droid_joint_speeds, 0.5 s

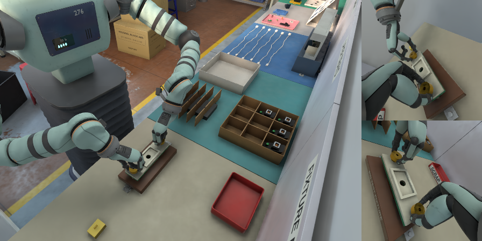R joints 32 33 -32 108 62 -86 37, 476 -111 66, 0 0 -100, 80 60 0, 11, tips 13 22 104, 13 56 105, 6 36 59. L joints 55 38 -58 96 90 -65 0, 458 26 67, 0 1 -100, -23 97 1, 11, tips 12 -23 104, 13 -56 105, 6 -36 59. Torso joints 276. Base. Camera 817 -309 657, -45 55 -71, 75 66 3

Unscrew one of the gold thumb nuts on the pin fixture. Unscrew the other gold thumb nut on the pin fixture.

[0.46, 0.01, -0.11, -0.80, 1.62, -0.41, -2.23, 1.00, 0.000, 0.000, 0.000, 0.002, -0.005, -0.002, -0.001, 0.001, -0.009, -0.27, -0.35, 0.10, 0.39, -1.25, -1.23, 2.90, 1.00, 0.001, -0.003, -0.001, -0.001, 0.002, 0.000, 0.000, 0.000, -0.008, -0.001, 0.000, 0.000, 0.000]
